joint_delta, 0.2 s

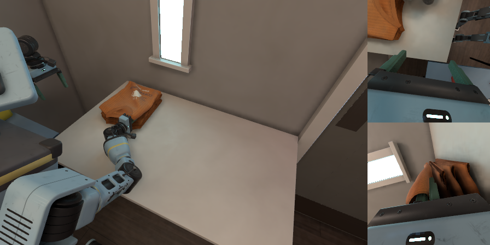R joints 70 4 -67 64 -46 -60 5, 706 -41 78, 99 -12 -8, -8 2 -100, 6. L joints 120 51 -73 101 108 -99 -42, 482 236 311, -3 -24 -97, -99 12 0, 108. Torso joints 424. Base. Camera -14 -581 887, 68 23 -70, 37 -93 5

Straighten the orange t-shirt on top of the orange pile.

R498501497499491499507502 B500500500
